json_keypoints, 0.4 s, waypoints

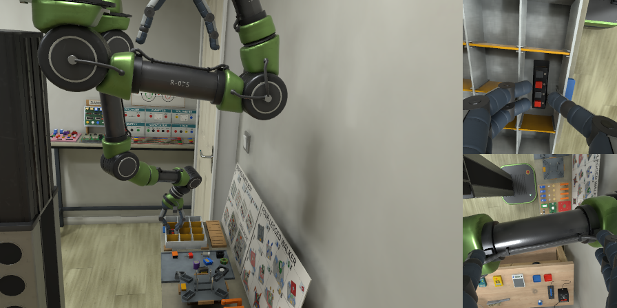R 274 -202 1619, 0 0 -100, 100 0 0, 126, tips 0 -75 146, 12 74 147, -12 74 147. L 306 429 847, 2 0 -100, -100 0 -2, 19, tips 0 18 144, 12 -18 146, -12 -18 146. Base. Camera 235 -981 1625, 20 93 -30, 98 -18 8
{"right": {"points": [274.1, -202.1, 1738.8, 200.8, -202.1, 1618.9, 346.9, -202.1, 1618.6], "thumb": [0.0, -74.8, 145.6], "index": [11.5, 73.6, 146.7], "middle": [-11.5, 73.6, 146.7]}, "left": {"points": [303.5, 429.0, 967.1, 286.3, 428.6, 846.8, 324.8, 428.7, 847.4], "thumb": [0.0, 17.8, 144.4], "index": [11.5, -17.8, 146.5], "middle": [-11.5, -17.8, 146.4]}, "base": [0.0, 0.0, 0.000]}

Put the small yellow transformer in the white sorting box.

{"right": {"points": [274.0, -201.7, 1738.8, 200.8, -201.8, 1618.9, 346.9, -201.8, 1618.7]}, "left": {"points": [314.8, 383.6, 983.2, 297.0, 384.4, 862.3, 343.2, 384.1, 864.3], "thumb": [0.0, 22.7, 144.7], "index": [11.5, -22.3, 146.5], "middle": [-11.5, -22.2, 146.4]}, "base": [0.0, -0.2, 0.000]}
